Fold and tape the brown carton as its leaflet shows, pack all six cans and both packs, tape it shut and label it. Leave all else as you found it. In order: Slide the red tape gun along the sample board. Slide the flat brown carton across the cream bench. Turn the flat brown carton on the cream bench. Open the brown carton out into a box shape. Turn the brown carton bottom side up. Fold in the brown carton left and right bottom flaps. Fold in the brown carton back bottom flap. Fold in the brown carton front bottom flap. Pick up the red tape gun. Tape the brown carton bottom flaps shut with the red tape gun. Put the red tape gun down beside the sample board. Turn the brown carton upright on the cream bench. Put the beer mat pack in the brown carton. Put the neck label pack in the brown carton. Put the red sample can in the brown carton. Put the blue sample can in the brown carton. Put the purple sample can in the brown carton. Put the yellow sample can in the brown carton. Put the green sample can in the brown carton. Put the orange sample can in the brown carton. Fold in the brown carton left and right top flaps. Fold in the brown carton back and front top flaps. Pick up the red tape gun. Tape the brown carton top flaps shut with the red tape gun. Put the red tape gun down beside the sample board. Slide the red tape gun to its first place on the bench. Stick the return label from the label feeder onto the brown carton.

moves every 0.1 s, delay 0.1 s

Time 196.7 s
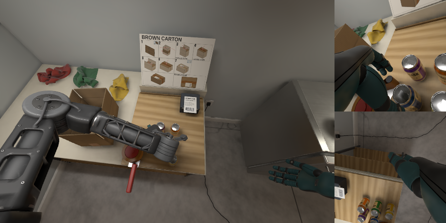C562 R590615265423531556531595489029t556603575i527643597m505653602r482645597e608622163 L487660297500600500556500417074t515498625i523409626m506408626r490459566e418583290 E510562

hold
L500506500
L499513499
L499518498e504507499
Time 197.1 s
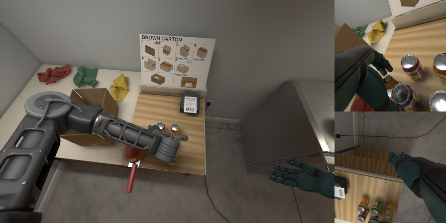C562 R590615265423531556530595489029t556603575i527643597m505653602r482645597e608622163 L487661297500600500556500417074t515498625i523409626m506408626r490459566e418584290 E510562

L499520498e505507499
L500520500e505507499
L499519500
L499517500
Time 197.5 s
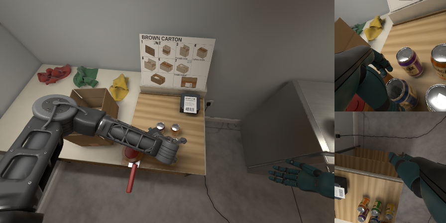C562 R590615265423531556530595489029t556603575i527643597m505653602r482645597e608622163 L487669296500600500556500417074t515498625i523409626m506408626r490459566e419587289 E510562

L500516499
L500514499
L500510500
L500506500
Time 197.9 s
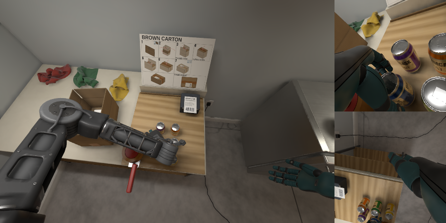C562 R590615265423531556530595489029t556603575i527643597m505653602r482645597e608622163 L487676296500600500556500417074t515498625i523409626m506408626r490459566e420590289 E510562

hold
hold
Lt500495500i500505500m500506500
Lt500489500i500511500m500512500
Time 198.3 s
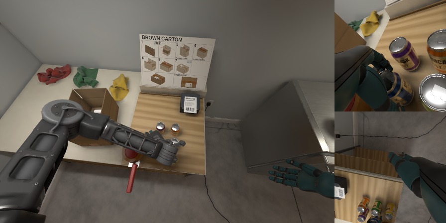C562 R590615265423531556530595489029t556603575i527643597m505653602r482645597e608622163 L487677296500600500556500417072t515497625i523410626m506410626r490459566e420591288 E510562

Lt500489500i500511500m500512500
Lt500490500i500511500m500512500
Lt500490500i500505500m500505500
Li500505500m500500499
